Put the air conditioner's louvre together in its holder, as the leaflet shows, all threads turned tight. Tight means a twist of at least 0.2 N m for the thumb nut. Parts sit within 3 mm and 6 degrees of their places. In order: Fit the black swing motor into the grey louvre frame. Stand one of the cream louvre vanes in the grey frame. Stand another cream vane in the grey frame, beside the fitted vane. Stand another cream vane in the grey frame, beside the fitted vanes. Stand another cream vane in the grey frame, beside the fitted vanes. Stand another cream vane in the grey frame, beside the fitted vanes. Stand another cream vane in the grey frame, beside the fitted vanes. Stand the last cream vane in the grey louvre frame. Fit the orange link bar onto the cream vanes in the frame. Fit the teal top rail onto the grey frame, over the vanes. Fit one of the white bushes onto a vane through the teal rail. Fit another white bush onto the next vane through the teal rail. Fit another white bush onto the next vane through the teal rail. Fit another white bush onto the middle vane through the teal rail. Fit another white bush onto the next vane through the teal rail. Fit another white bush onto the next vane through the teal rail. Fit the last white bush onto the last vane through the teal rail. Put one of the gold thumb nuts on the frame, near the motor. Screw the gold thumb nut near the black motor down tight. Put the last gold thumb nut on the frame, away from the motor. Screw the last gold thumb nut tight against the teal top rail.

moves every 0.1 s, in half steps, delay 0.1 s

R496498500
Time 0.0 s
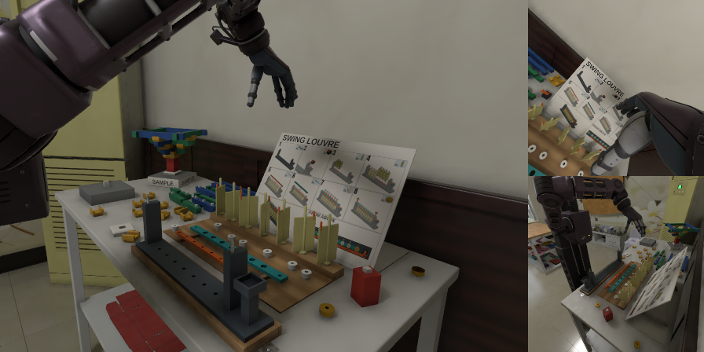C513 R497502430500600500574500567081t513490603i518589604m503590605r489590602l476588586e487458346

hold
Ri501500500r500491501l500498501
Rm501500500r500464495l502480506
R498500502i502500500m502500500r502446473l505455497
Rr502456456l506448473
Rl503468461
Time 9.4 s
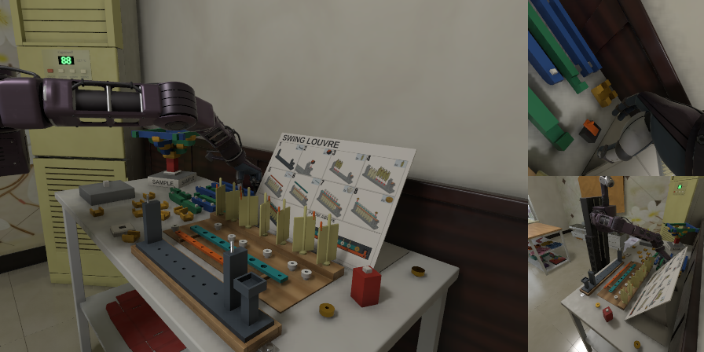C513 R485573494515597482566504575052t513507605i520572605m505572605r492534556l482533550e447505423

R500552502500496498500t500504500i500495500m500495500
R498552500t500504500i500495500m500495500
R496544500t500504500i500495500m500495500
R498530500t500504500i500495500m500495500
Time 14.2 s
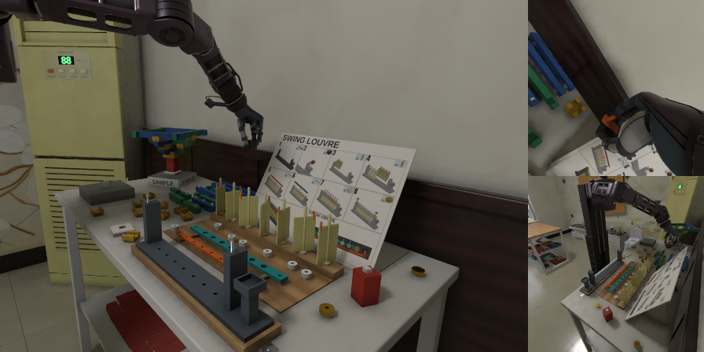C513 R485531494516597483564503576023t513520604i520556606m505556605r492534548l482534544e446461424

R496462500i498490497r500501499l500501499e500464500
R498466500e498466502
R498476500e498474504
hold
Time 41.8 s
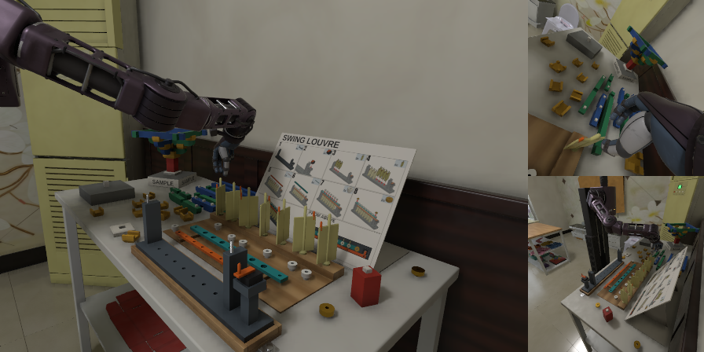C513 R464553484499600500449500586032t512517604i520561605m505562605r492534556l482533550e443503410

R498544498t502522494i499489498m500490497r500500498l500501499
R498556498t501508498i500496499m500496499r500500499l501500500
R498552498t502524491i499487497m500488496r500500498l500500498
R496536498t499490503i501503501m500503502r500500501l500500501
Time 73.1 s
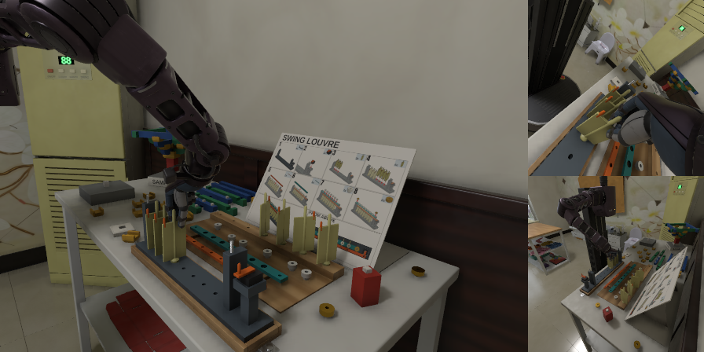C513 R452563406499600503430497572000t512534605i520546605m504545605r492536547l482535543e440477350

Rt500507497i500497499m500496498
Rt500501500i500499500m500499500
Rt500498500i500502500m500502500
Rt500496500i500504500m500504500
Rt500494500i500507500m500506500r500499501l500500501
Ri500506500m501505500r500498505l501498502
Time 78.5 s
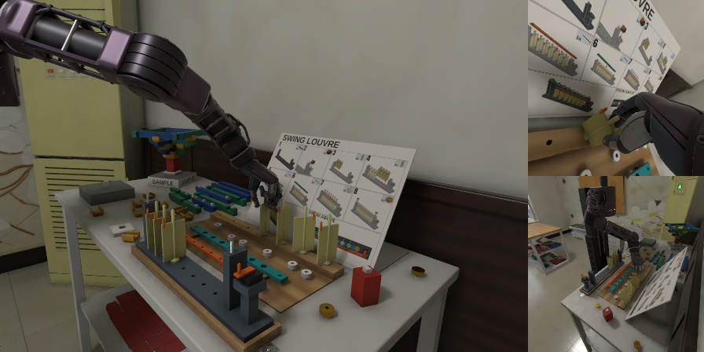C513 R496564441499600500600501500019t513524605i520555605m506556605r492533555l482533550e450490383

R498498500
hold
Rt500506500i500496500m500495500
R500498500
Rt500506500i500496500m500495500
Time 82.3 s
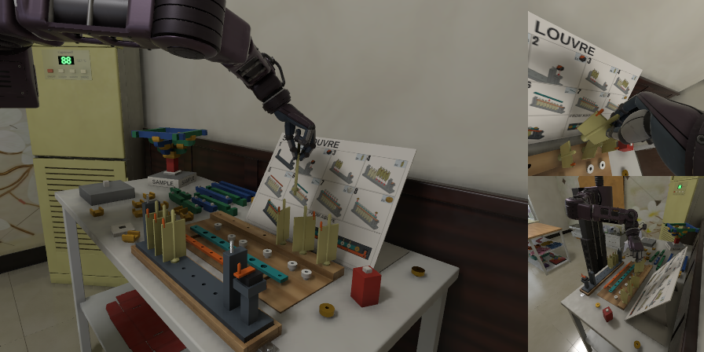C513 R517530427499600500600501500000t513535605i520547605m507546605r492536547l482535543e471475363

B508470499
B505483499
hold
hold
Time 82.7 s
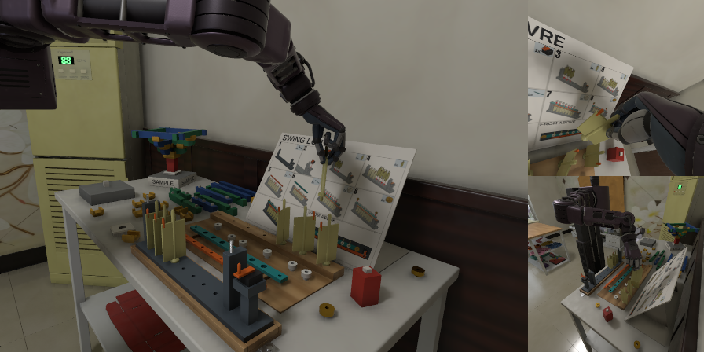C513 R529531420499600500600501500000t513535605i520547605m507546605r492536547l482535543e483475356

hold
hold
hold
hold
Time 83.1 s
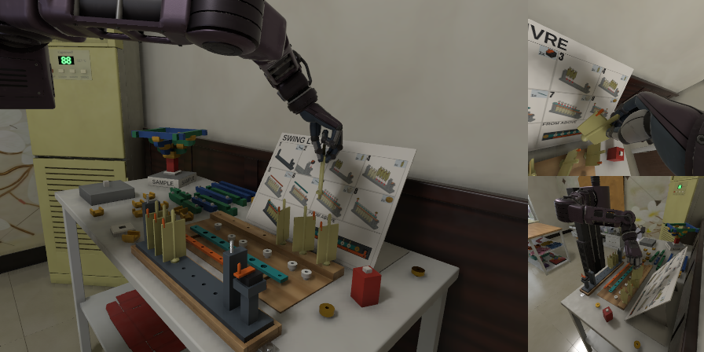C513 R528530421500600500600500500000t513535605i520547605m507546605r492536547l482535543e482475356

hold
hold
hold
hold
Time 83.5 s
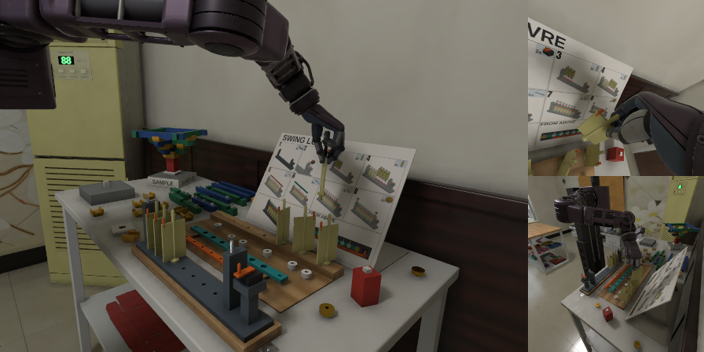C513 R528530420500600500600500500000t513535605i520547605m507546605r492536547l482535543e483475356

hold
R482502495500486500500
R461506490500466500500
R433512480500440500500
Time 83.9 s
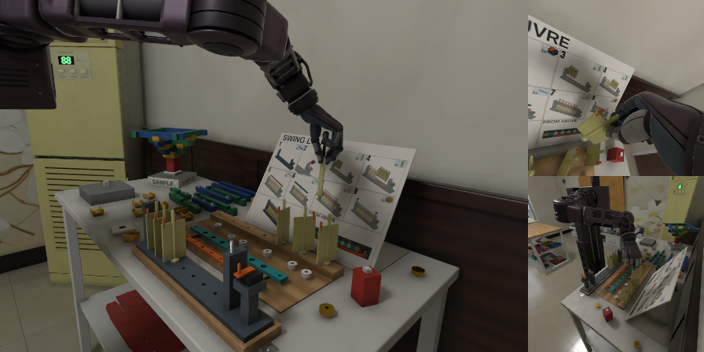C513 R527531420499600500600501506000t513535605i520547605m507546605r492536547l482535543e482475355

R411516473500420500500
R398520468500404500500
R390522467502398500500
R388524467502396500500
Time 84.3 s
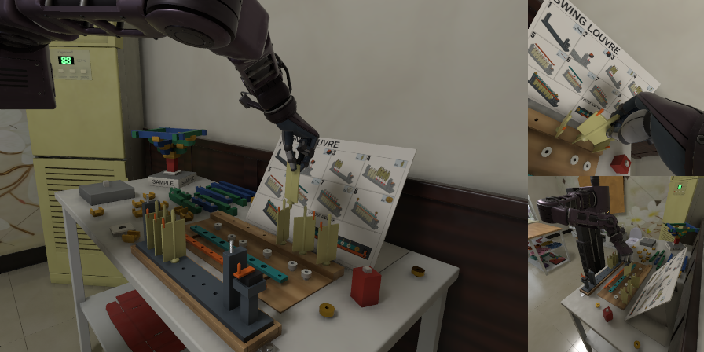C513 R510534414500600499582500558000t513535605i520547605m507546605r492536547l482535543e477475339

R386528467502394500500
R388534469500394502500
R390540469500394502500
R390546469502396500500
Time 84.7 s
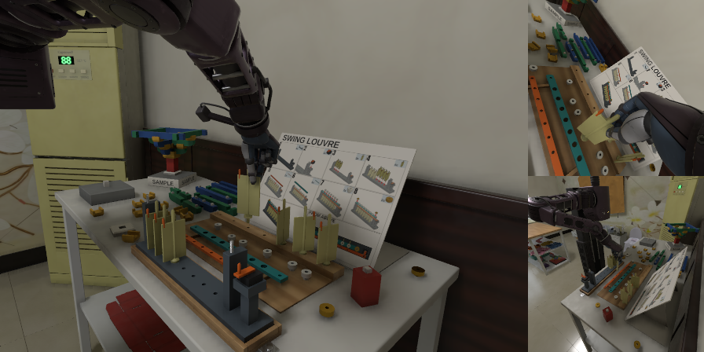C513 R488540408500600499524501597000t513535605i520547605m507546605r492536547l482535543e469473326

R390548469502396500500
R392550470500398502500
R399548474500404502500
R423540479500426502500t502516494i499494498m498490495
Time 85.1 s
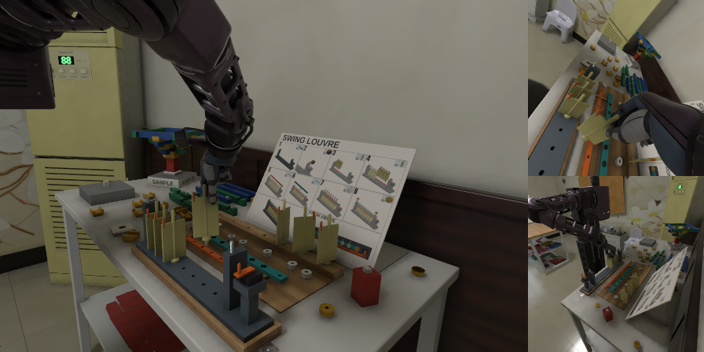C513 R467550401501600500457500590000t513535605i520547605m507546605r492536547l482535543e467475324

R449528487500452502500e515506519
R474518494500476502500
R490510499
R496506500
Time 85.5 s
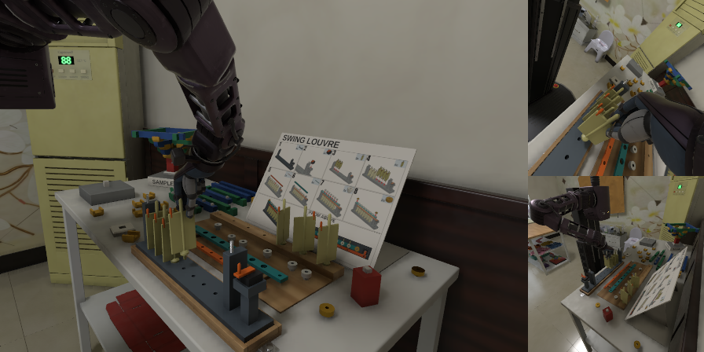C513 R458555399500600501432500573000t514535605i520548605m506546605r492536547l482535543e470476328

hold
hold
R498500502
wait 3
R500500502500494502500
R502502502500482506500
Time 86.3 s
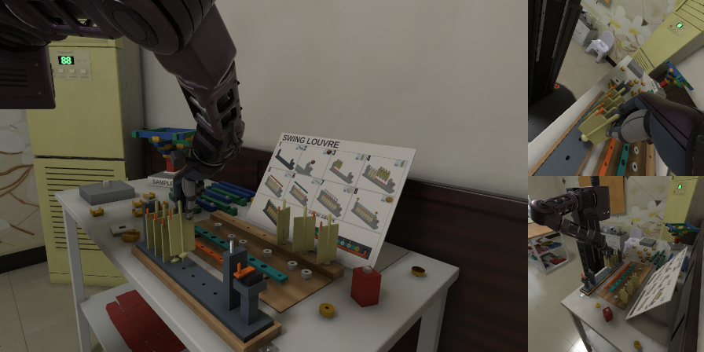C513 R458556399500600500432500573000t514535605i520548605m506546605r492536547l482535543e470477328

R504502502500478506500
R502504502500486504500
R500508502
R498510502
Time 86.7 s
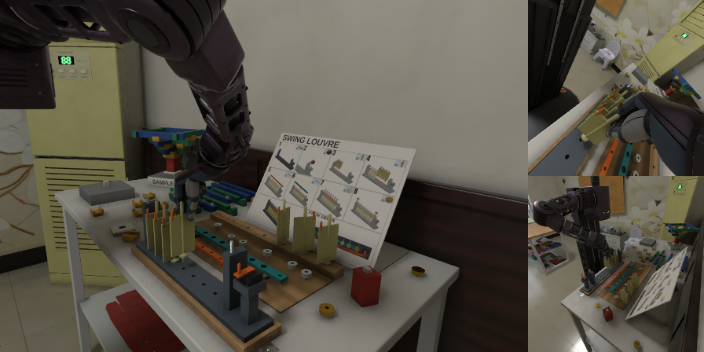C513 R459556399496600500425497566000t514535605i520548605m506546605r492536547l482535543e472478331

R498510502
R498510500
R498510500
R498510500
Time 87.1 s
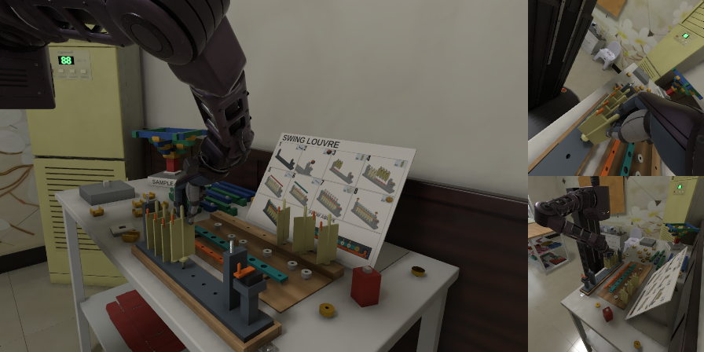C513 R459559399496600500424497565000t514535605i520548605m506546605r492536547l482535543e472479332

R498510502
R498510502
R498510502
R498510502
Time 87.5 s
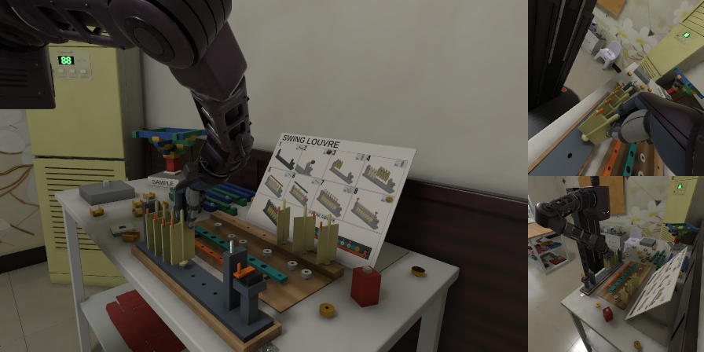C513 R459561399496600500425497566000t514535605i520548605m506546605r492536547l482535543e472480332

R498510502
R498510500
R500508500
hold
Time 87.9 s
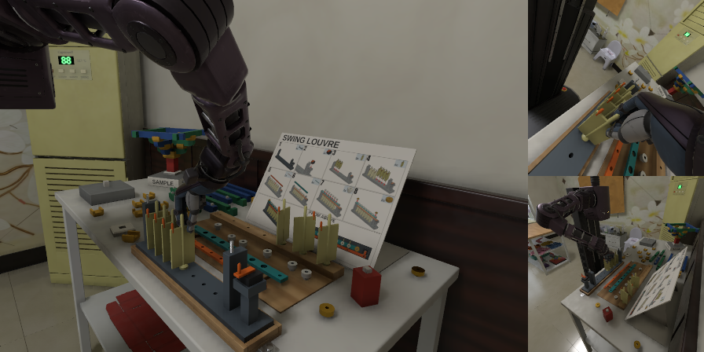C513 R458563399496600500425497566000t514535605i520548605m506546605r492536547l482535543e473480333

hold
Rt500515494m499491496
hold
Rt500512496i499495498m499493497
Rt500504499i500498500m499498499
Rt500499500i500501500m500501500
Rt500497500i500503500m500503500
Rt500495500i500505500m500505500
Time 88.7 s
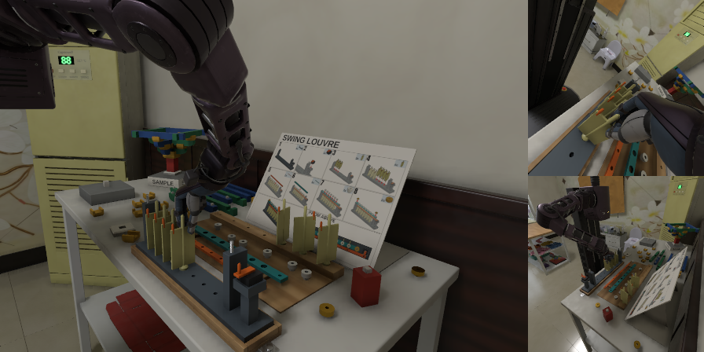C513 R459563399496600500425497566001t513534605i521548606m506547606r492536547l482535543e473481333

Rt500491499i500508500m500507500r500500503l500498502
Rt499494499i499504500m500504500r500499503l500499502
Ri499499500r500500504l500498505
Rm499499500r500500503
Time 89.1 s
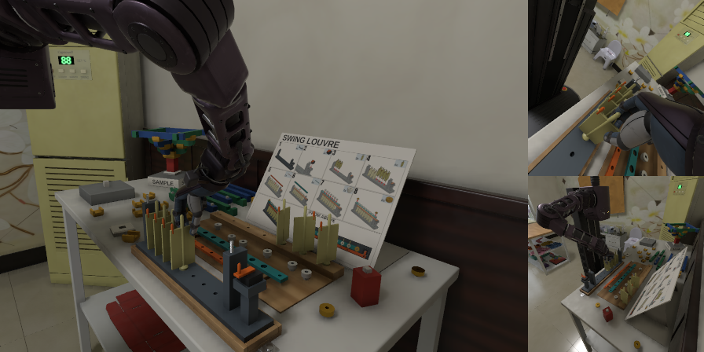C513 R459563399496600500425497566015t513527605i520555605m506553606r492535549l482534545e473481333

Rr500500503l500500502
Rl501500501
Rr500500502l501500501
R498498502r500499503
R498494502l500500502
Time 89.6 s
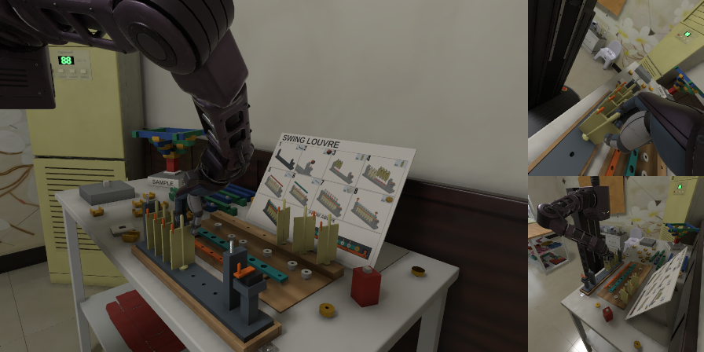C513 R459563399496600500425497566013t512526604i520552606m505552606r492535554l482533549e473481333

R498488502t500501500r500499501
R498478502
R500472502
R513462511500504500500
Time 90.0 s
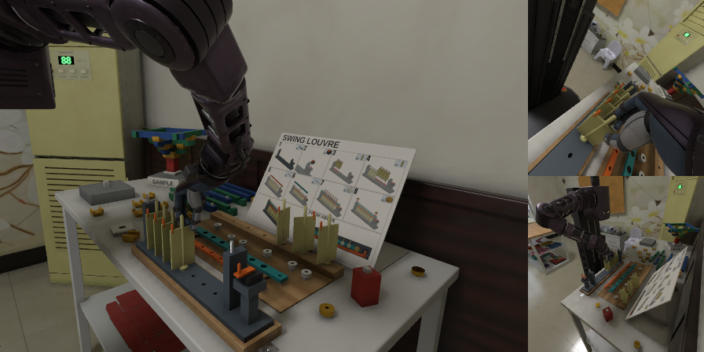C513 R459560399496600500425497566013t513527604i520552606m505552606r492534555l482533550e473480333

R531456524500510500500
R563462548498518498500
R592476568498526498500
R609486581498532498500e532504562
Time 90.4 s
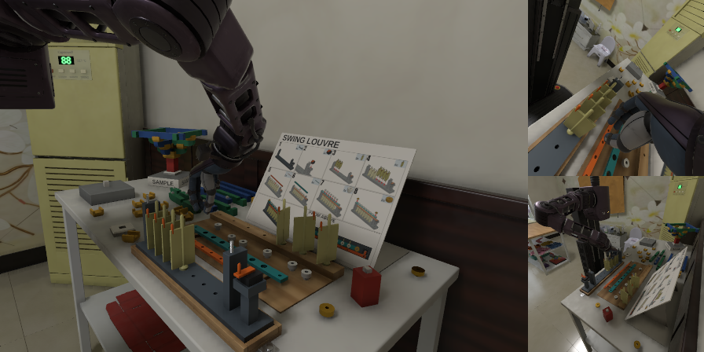C513 R467553405497600500430498572013t513527604i520552606m505552606r492534555l482533550e473478333

R615492583500534496500e532506570
R615492583500534496500e530506576
R613492581500532496500
R610494579498532496500
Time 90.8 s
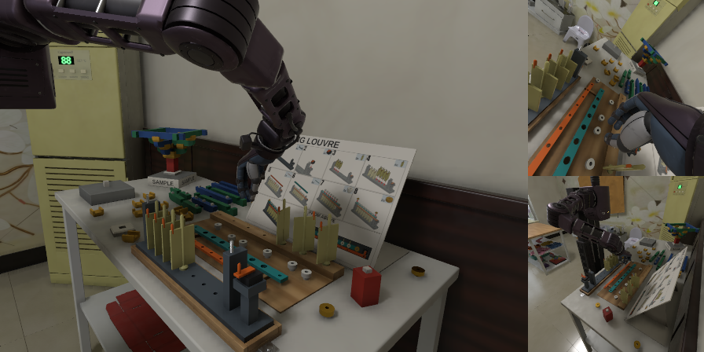C513 R490551421498600500448499585013t513527604i520552606m505552606r492534555l482533550e479479346

R602498574498530496500
R575504554500522496500
R546508535500514496500
R519510515
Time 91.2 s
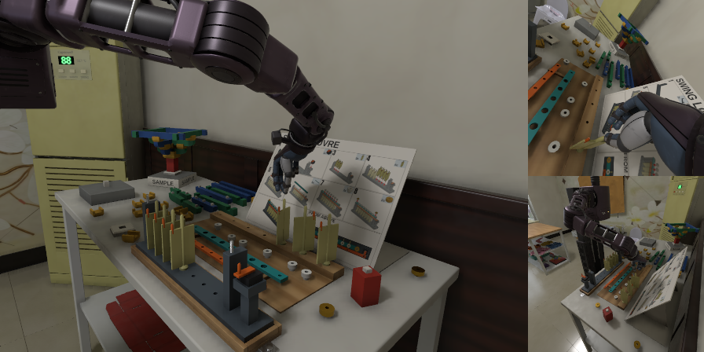C513 R508551433499600499464500593013t513527604i520552606m505552606r492534555l482533550e483483363

R506510504
hold
hold
hold
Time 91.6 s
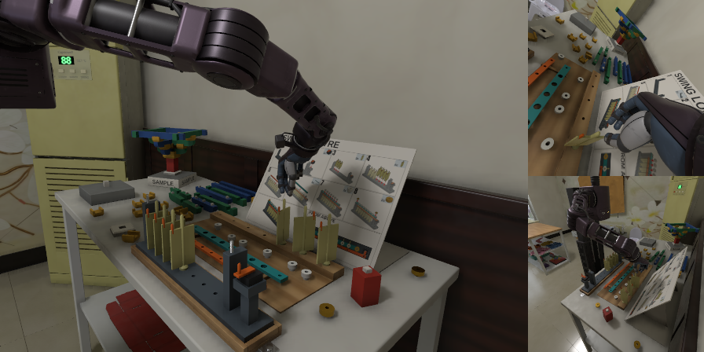C513 R510553435500600499465500594013t513527604i520552606m505552606r492534555l482533550e483484366

hold
hold
R496500500
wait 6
R496498500
hold
hold
R498498500
hold
R498510500t500495501i500505500m500505500
R498532500e497514510
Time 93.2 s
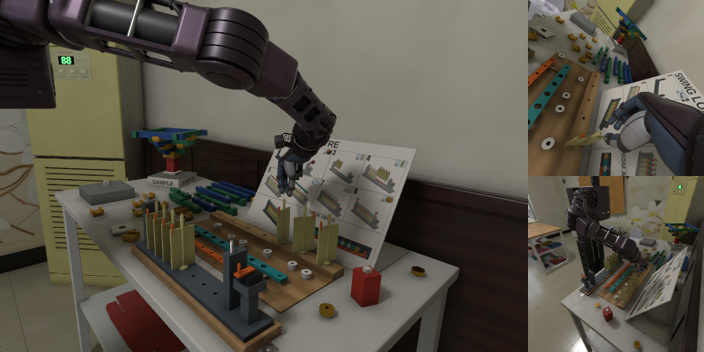C513 R510553434500600499465501594013t513527604i520552606m505552606r492534555l482533550e483484365

R498548500502502500500t500496500i500504500e497524516
R500554500m500501500
R498544500
R498524500
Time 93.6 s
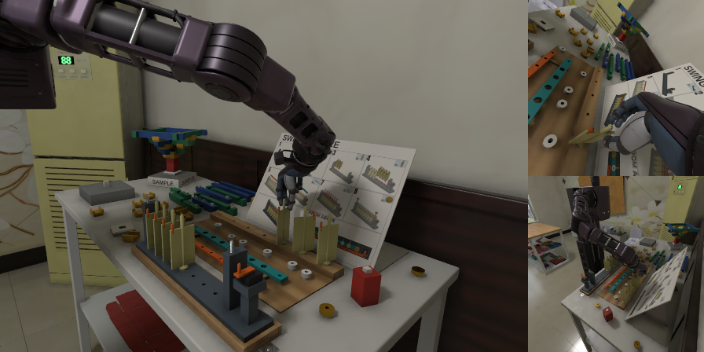C513 R510562434500600500466500594022t512522604i520557606m505557606r492534555l482533550e482488368

hold
hold
hold
R498498498t500505500i500494500m500494500
R500498496
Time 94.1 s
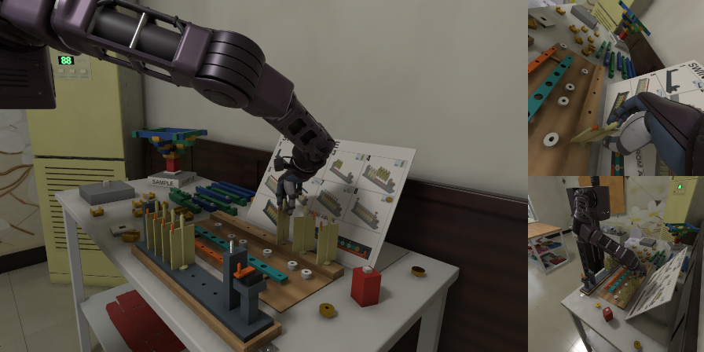C513 R510564434500600500466500594022t512522604i520557606m505557606r492534555l482533550e481490369

R500498496t500505500i500494500m500494500
R500498496t500504500i500494500m500494500
R500498496t500504500i500494500m500494500
R500498494t500504500i500494499m500494499
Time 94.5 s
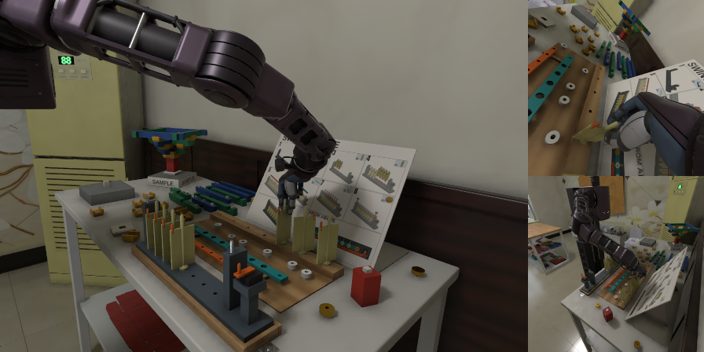C513 R511564433500600500466500594008t513528604i520549606m505549606r492534555l482533550e481490369

R500498494t500504500i500494499m500494499
R500498496t500505500
R500498498t500505498i499498499m500498499
Rt501511495i499496498m500496497r500500498l500500498
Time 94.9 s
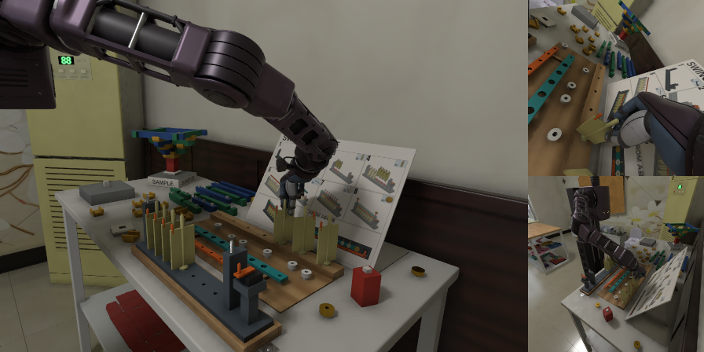C513 R511564432500600500466500594001t513530605i520544606m505544606r492534555l482533550e481490368

Rt502516493i498494497m499494496
Rt502514494r500500497l501500498
R496494500m499493497l501500498
R496488500r500500498
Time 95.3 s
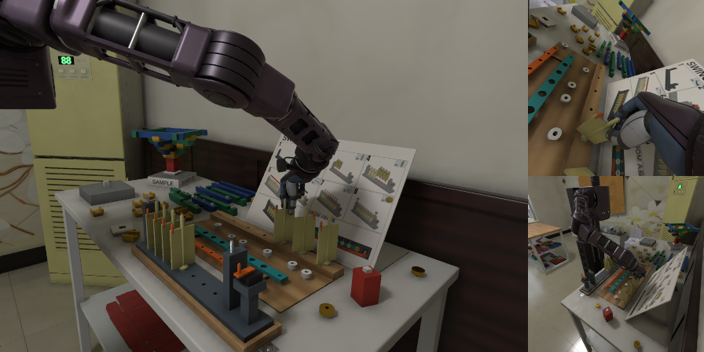C513 R511564432500600500466500594000t513532604i520544605m505544605r492534553l482533548e481491368

R498480500i499493497r500500498l500500498
R498474500
R498468500t501514495r500500498l500500498
R496466498500498500500
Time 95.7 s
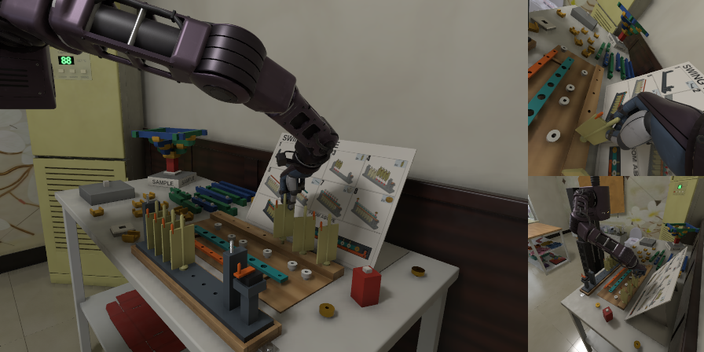C513 R511561432500600500466500594000t513532604i520544605m505544605r492534551l482533546e482489367

R479470487500496500500i498494498r500500498l500501498
R462476470500492500500
R433484444500484500500e494472428
R412490427500478500500r499501499l500501499
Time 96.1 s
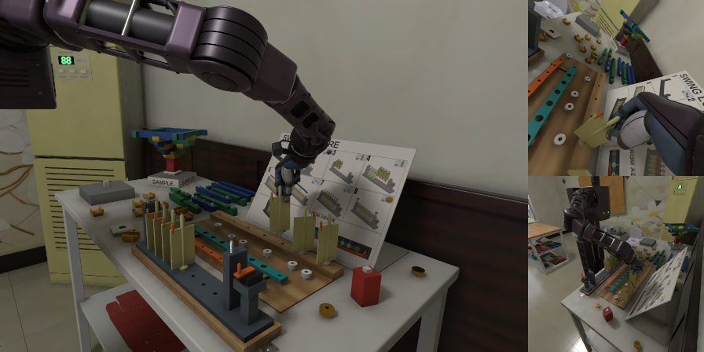C513 R507555428500600500462500593000t513532604i520544605m505544605r492534549l482534544e482485361

R399494416500476500500
R393496412500476500500
R391498409500474502500
R391498409498474502500i498493497r500501499
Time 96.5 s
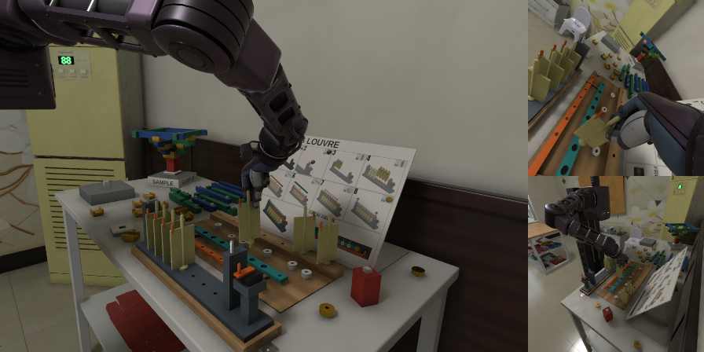C513 R487554412501600501448500585000t513532604i520544605m505544605r491534548l482535543e478480343

R397498414498476502500
R404500422500478502500
R427502442500482502500
R454506463500488500500
